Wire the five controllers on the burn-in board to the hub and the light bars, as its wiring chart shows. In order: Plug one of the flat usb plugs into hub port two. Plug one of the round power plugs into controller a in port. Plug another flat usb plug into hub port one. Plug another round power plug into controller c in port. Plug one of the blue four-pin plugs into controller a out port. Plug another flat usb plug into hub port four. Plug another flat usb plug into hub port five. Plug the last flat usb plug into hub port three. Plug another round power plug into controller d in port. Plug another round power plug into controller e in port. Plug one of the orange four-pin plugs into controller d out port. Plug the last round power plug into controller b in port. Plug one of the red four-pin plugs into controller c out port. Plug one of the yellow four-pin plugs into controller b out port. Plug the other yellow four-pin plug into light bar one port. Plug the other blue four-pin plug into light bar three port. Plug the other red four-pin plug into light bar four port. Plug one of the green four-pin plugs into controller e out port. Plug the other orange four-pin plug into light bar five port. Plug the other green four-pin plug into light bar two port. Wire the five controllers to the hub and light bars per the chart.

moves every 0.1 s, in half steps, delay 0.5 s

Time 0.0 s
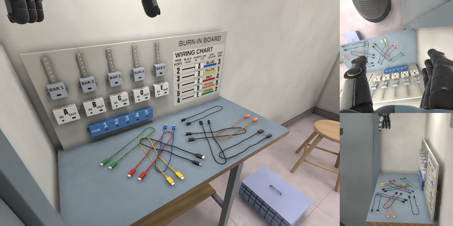C530 R472495331501600500404501473152t500408676i530590678m500590678r470590678e557355298

hold
Ri500503499r500503499
Ri500513494r500513494
Ri500520490r500520490
Ri500528483r500528483
Ri500522485r500522485
Ri500512490r500512490
Ri500506494r500506494
Ri500504496r500504496
Ri500505495r500505495
R504506504498504500500t500504500m500497500
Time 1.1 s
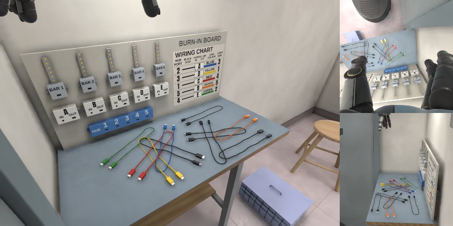C530 R472495331501600500404501473152t500407676i530615665m500590678r470615665e557355298

R512518512494510500500t500507500m500493500
R520534522488516498500t500510500m500490500
R526548530482522498500t500510500m500490500
R534564538476530500500t500510499m500490499
R542576546472536502500t500508499m500490499
R550584552470540504500t500507500m500489500
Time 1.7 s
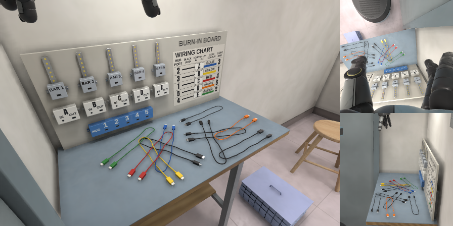C530 R472496331501600499404501474152t500408676i530620661m500589678r470620661e557355298

R554590556468542506500t500506500m500489500
R556592554468544510500t500507500m500489500
R556592554470544512500t500507500m500489500
R556588552470542514500t500508500m500489500e556572608
R552586550472540516500t500508499m500488500e564576602
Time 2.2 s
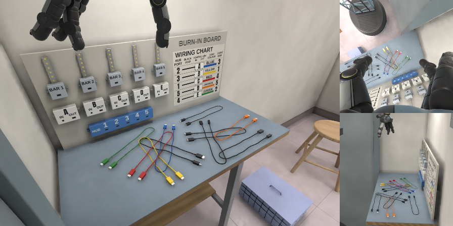C530 R480510339500598482400499497127t500423676i530619662m500573678r470619662e555362313

R552586548474540518500t500509500m500488498e574582600
R556590548476544520500t500509499m500488492e570586590
R558594550476546522500t500509500m500489487e560592580
R558596548478544526500t500509500m500490485e554600574
R556596548480544528500t500509500m500490489e560606570
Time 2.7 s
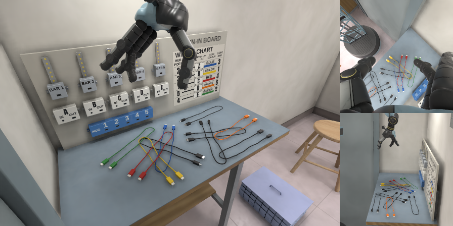C530 R493534352480589458407496537102t500432676i530619662m500557678r470619662e565380342

R554590546484542526500t500510496m500490494e588614568
R550580540486538524500t500511491m500489499e610616560
R540564532490532522500t500512486m500495500e608604544
R530550526494526518500t500511485m500495500e588586528
R518534516496518512500t500510490m500496500
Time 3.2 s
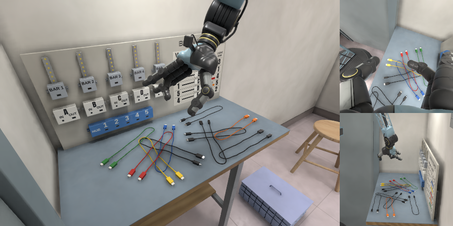C530 R507557365447571454429494571070t500444676i530619662m500537665r470619662e580403365

R512520508498510508500t500508495
R506510506500506504500t500507499
R502506502t500506500
Rt500506501
Rt500502500m500498499
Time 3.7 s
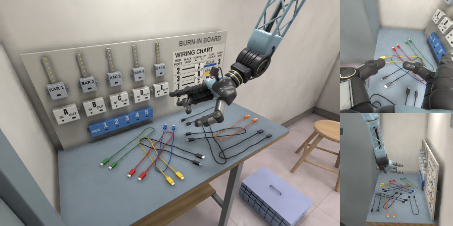C530 R518577376422553467457492590041t500462663i530619662m500526660r470619662e604431379

Rt500504499i500503497m500492497r500503497
Rt500501500i500506495m500499500r500505495
R494502500i500506495r500506495
R478508498500498498500t500502500i500505496m500499500r500505495
R456518498502494498500t500503500i500503497m500502500r500503497
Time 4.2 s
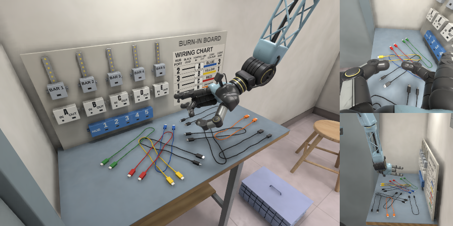C530 R519580377418549471462491592027t500472658i530619662m500522660r470619662e609436380

R430530496504490496500m500501500r500503497
R408538494506486496500
R394544492506484494500e394536502
R388546492506484494500e384538496
R384548492508486494500
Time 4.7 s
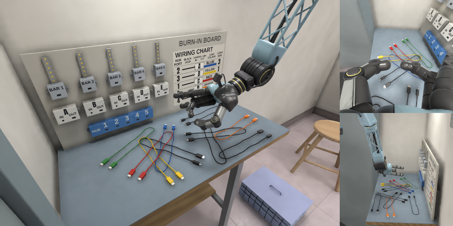C530 R517580377419550470461491592022t500474658i530624658m500520660r470622660e608437380

R384548492508486494500
R386546492508486494500
R386546492508484494500e388550472
R390546494508486496500e392552466
R402542494508488496500
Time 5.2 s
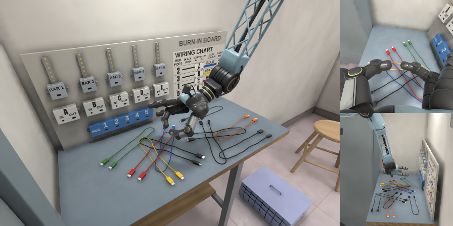C530 R493591375425554462449490585020t500477658i530625657m500520660r470624657e584446381

R424532494508492498500
R446522496506494498500
R472512500
R488506500502500500500
hold
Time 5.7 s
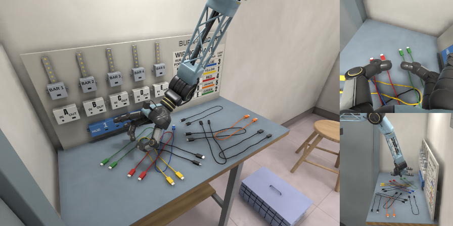C530 R463604373434560454436488576020t500477658i530625657m500520660r470624657e554460374

hold
R496508498502496500500
R488518494502492500500
R482528490500490500500
R482534488500490500500
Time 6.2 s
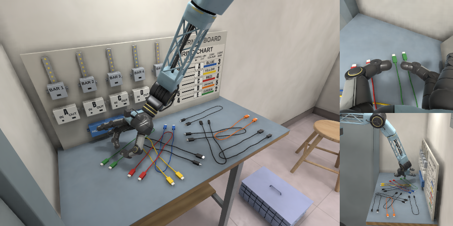C530 R450610372438563453432486572020t500477658i530625657m500520660r470624657e542468369

R484532490500492500500
R490526494500494500500
R494518498
R498514496
R498508498
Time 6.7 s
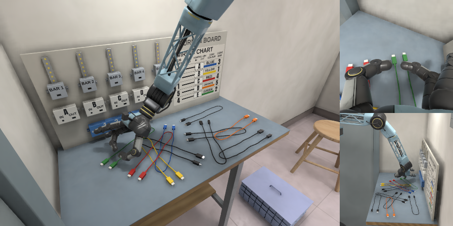C530 R448613371440563450428486568020t500477658i530625657m500520660r470624657e539472367

hold
hold
hold
R502502500
hold
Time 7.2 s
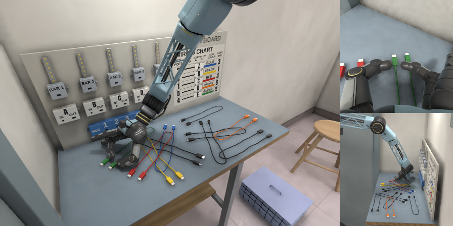C530 R445620369443563447425486564020t500477658i530625657m500520660r470624657e536481364

hold
R500500500
hold
R500500500
hold
R500500500
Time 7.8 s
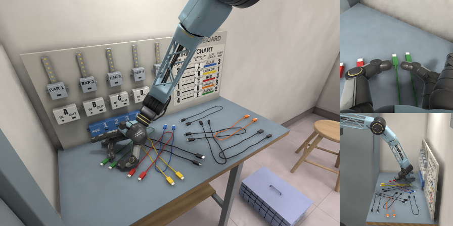C530 R445621369443563448425486565020t500477658i530625657m500520660r470624657e536481364

R500502500
hold
hold
hold
R500502500
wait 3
R502502500
hold
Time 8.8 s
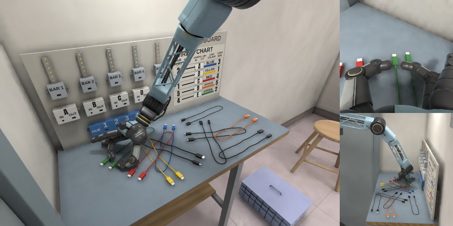C530 R445621369443563448425486565020t500477658i530625657m500520660r470624657e536482364

hold
R500504500
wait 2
Rt500503501m500497501
Rt500504501m500496501
R500504500m500495500
Rt500504500m500495500
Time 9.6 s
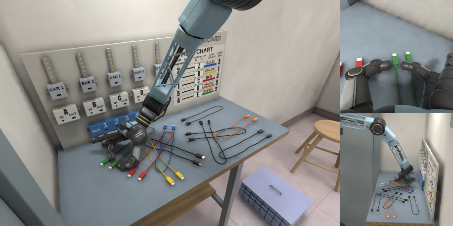C530 R445622369443563447425486565020t500477657i530625657m500520660r470624657e536483364

Rt500504500m500495500
Rm500495500
Rt500504500m500499500
Rt500502498i500498502m500495497r500498502
R500500500t500503498i500496504m500493497r500496503
R498496500i500495504r500495504
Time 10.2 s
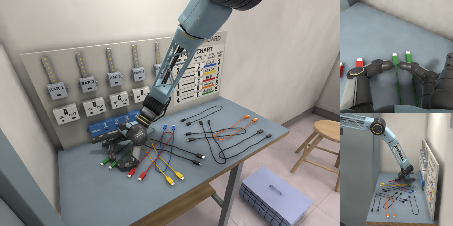C530 R445622369443563447425486565013t500480658i530625657m500516660r470624657e536483364

R500484494r500496504e498480502
R502472486t500504498m500493497r500496503e498464504
R506466472500498500500i500495504m500493496r500494504e500454506
R508464454500496500500t500505497i500494505m500492495r500495504e502446506
R506472436500494500500t500506497i500493505m500491495r500494504e500450502
R502484424500494500500t500507496i500494504m500490494r500494504e492468498
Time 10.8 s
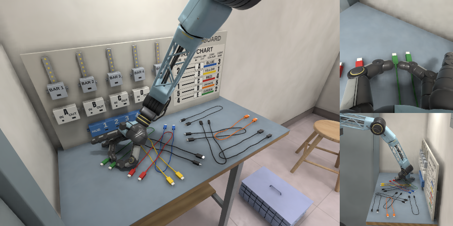C530 R445621369443563448425486565008t500482658i530620661m500513661r470621660e536482364

R500502422498494500500i500495503m500489494r500494504e490486494
R496516426498494500500t500508496i500495503r500495503e486500490
R494524442500494500500i500495503m500488493r500495503
R496526462t500509495i500495503m500487492r500495503
R500526480i500495503m500486492r500496503
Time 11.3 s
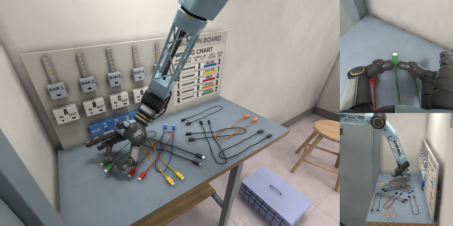C530 R447613357444563447424485563007t500482658i530613666m500513661r470613666e536470365

R500520492i500495503r500496503
R500512500t500510494i500495503m500485491r500496502
R500508500m500484490r500496502
Rt500511494i500499500m500483490r500497501
Ri500501499r500498501
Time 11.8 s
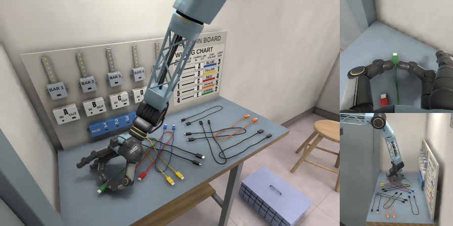C530 R446618342446563444421485560007t500482658i530606670m500513661r470605671e533471363

Rt500512493i500503498m500482489r500499500
Ri500504498m500481489r500501500
Ri500504498m500480488
R500500500500500500500t500513492m500480487r500501500
Ri500502499m500479487
